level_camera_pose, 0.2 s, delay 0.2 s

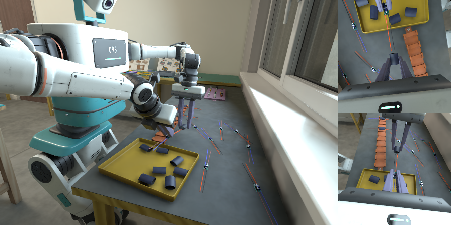R 6 283 578, 31 72 62, 90 0 -45, 11. L 76 312 720, -5 99 -9, -89 0 45, 30. Base. Camera 378, 1 34 94, 100 -3 0
R501571395531572562590500455011 L519578430495599491411500545030 B500500500

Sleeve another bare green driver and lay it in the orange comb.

R505572402531573561590500455008 L515577423495599490411500545027
